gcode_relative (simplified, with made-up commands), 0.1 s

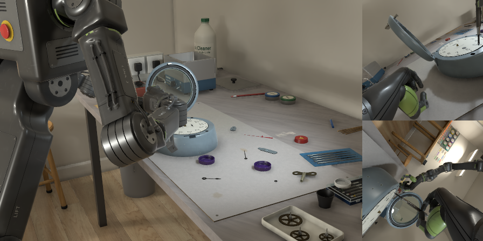R 366 -134 162, 95 29 -7, -29 96 1, 0, tips 19 36 107, 19 52 108, 7 46 63, -10 43 56, -22 42 51. L 447 45 26, 16 -34 -93, -83 47 -31, 3, tips 17 -34 107, 18 -60 107, 6 -43 74, -10 -40 66, -21 -39 59. Base. Camera -639 -989 554, 74 59 -33, 61 -79 -4

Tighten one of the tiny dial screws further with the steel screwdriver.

T1 G91 G1 X-0.4 Y0.6 Z-0.1 A0.5 B-0.2 C7.5 S0.0
T2 G91 G1 X0.4 Y-0.5 Z-0.2 A0.0 B0.0 C0.0 S2.9
